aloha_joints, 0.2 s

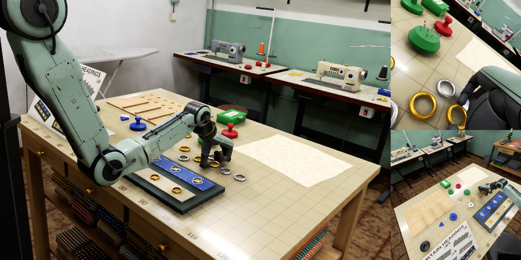R joints -57 16 92 -1 -71 2, 399 518 -3, 1 0 -100, 57 82 1, 22, tips 22 27 128, 23 85 129, 8 52 84, -14 49 74. Torso joints 704. Base. Camera 540 -622 595, -18 91 -37, 97 22 7
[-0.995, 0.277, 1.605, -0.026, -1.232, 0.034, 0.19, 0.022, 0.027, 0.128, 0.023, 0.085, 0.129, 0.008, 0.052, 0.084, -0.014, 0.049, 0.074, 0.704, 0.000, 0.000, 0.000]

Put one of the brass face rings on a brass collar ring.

[-0.995, 0.278, 1.602, -0.026, -1.232, 0.033, 0.06, 0.022, 0.030, 0.128, 0.022, 0.081, 0.129, 0.008, 0.052, 0.080, -0.014, 0.049, 0.071, 0.704, 0.000, 0.000, 0.000]
